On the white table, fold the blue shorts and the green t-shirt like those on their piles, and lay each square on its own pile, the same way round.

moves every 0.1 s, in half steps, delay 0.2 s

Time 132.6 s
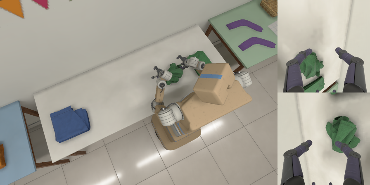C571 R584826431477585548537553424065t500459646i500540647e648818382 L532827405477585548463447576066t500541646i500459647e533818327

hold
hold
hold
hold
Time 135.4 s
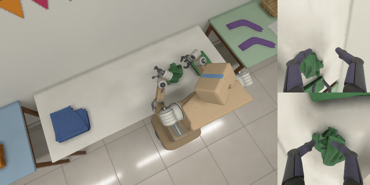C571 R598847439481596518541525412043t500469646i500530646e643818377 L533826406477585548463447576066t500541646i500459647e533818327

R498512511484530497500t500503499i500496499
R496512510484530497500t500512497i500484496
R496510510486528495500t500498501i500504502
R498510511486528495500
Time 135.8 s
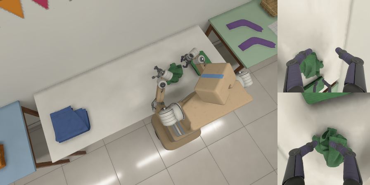C571 R598849441485598513528517405028t500477644i500521644e642816381 L533826406477585548463447576066t500541646i500459647e533818327

R499510510487526497500
R499512510487526497500
R499516504491516498500t500499501
R499520502497506500500
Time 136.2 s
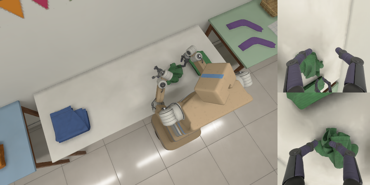C571 R597852444491599504508505400031t500475645i500523646e640812387 L533826406477585548463447576066t500541646i500459647e533818327

R498524499
R500524497
R500524497
R498522499
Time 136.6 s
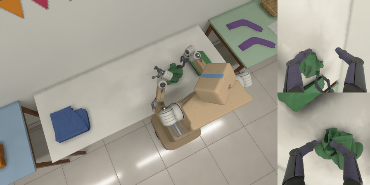C571 R597857445492600501501501400034t500474646i500525646e639811389 L533826406477585548463447576066t500541646i500459647e533818327

R498512499
hold
hold
hold
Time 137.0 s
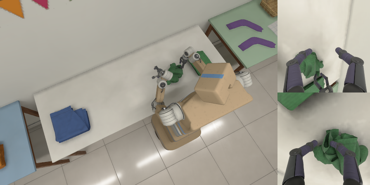C571 R596862445492600501501501400034t500474646i500525646e640811388 L533826406477585548463447576066t500541646i500459647e533818327

hold
R498498496t500504500i500497500
R494500495t500504499i500495499
R491500495t500512496i500484495
R491498495t500505499i500494499
R495498496t500511497i500486496
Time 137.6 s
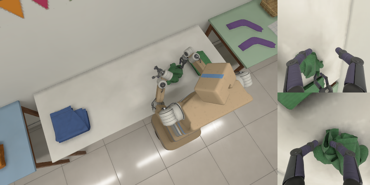C571 R596863444492600501501501400029t500477646i500523646e639812388 L533826406477585548463447576066t500541646i500459647e533818327

Rt500495502i500507503
hold
Rt500500502i500502503
Rt500503501i500498501
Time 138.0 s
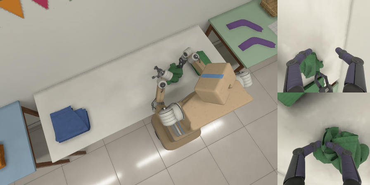C571 R594863444492600501501501400009t500486644i500511643e639811388 L533826406477585548463447576066t500541646i500459647e533818327

hold
Rt500504500i500495500
Rt500505500i500495500
Rt500505500
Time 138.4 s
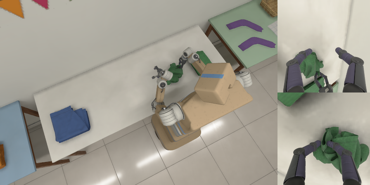C571 R594863444492600501501501400014t500484646i500515646e639811388 L533826406477585548463447576066t500541646i500459647e533818327

Rt500505500i500495500
Rt500505500i500495500
Rt500505500i500495500
Rt500505500i500495500
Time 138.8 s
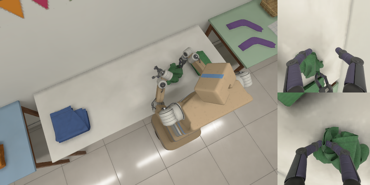C571 R594863444492600501501501400004t500490646i500510647e639811388 L533826406477585548463447576066t500541646i500459647e533818327

Rt500506499i500493499
Rt500507499
Rt500508496i500489495
Rt500518491i500475487
Rt500526484i500463476
Rt500528483i500461474
hold
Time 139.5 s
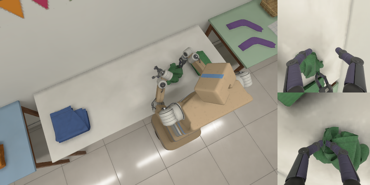C571 R594863444492600501501501400000t500493647i500509648e639811388 L533826406477585548463447576066t500541646i500459647e533818327

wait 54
R500484497509496502500
R500472494516494503500
R500466494517494505500
R500466494517492505500
R500466494517492505500
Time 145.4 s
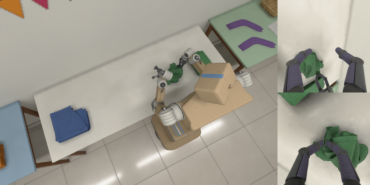C571 R594859444490599508503509400000t500493647i500509648e640813386 L533826406477585548463447576066t500541646i500459647e533818327

R498466496517492505500
R498458496520492504500
R495448493526492504500
R492444493526492504500e530508505
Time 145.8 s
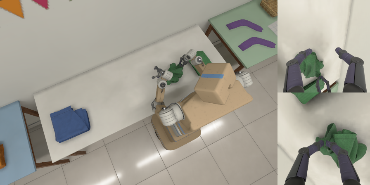C571 R594852444485597521509522403000t500493647i500509648e644816383 L533826406477585548463447576066t500541646i500459647e533818327

R492444493526490504500
R492444493527490505500
R495444493527492505500
R495444493526492504500
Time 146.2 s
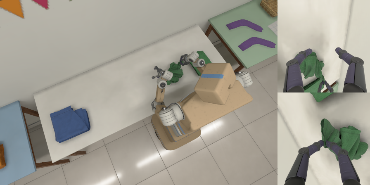C571 R592840443480590539514542410000t500493647i500509648e650818383 L533826406477585548463447576066t500541646i500459647e533818327

R492444493526490504500
R492446493526490504500
R492444493527490505500
R494442492524492506500
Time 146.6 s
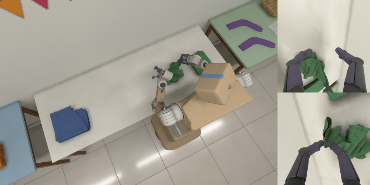C571 R590828442475580554518559421000t500493647i500508648e657818387 L533826406477585548463447576066t500541646i500459647e533818327

R494440489522496506500
R495440488519496506500
R495440488520496504500
R494440489522496506500
